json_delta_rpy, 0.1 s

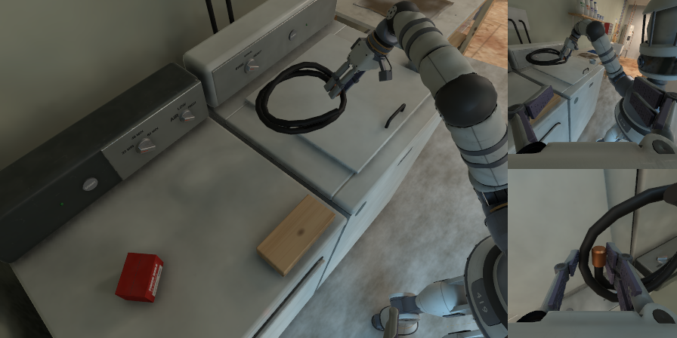R 335 -541 1062, 45 -4 -89, 81 44 39, 44. L 321 77 1217, -33 -93 -16, -94 31 14, 120. Camera 552 135 1692, 3 -55 -83, -100 2 -6

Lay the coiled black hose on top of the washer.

{"right": {"position": {"x": -14.1, "y": -14.4, "z": -9.6}, "rotation": {"roll": -0.3, "pitch": 1.1, "yaw": -1.0}, "grip": 0.30}}
